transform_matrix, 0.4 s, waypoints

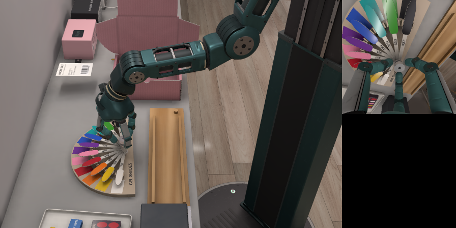R 448 -165 72, -11 8 -99, -77 63 14, 33, tips 0 -25 152, 21 12 153, -22 13 153. Base. Camera 869 624 897, -46 -62 -64, -82 58 3
matrix: -0.631 -0.769 -0.109 0.448 -0.776 0.625 0.083 -0.165 0.004 0.136 -0.991 0.072; gripper: 0.033; thumb: 0.000 -0.025 0.152; index: 0.021 0.012 0.153; middle: -0.022 0.013 0.153
base: 0.000 0.000 0.000

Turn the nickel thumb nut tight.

matrix: -0.561 -0.820 -0.115 0.447 -0.828 0.556 0.073 -0.165 0.004 0.136 -0.991 0.071; index: 0.021 0.013 0.153
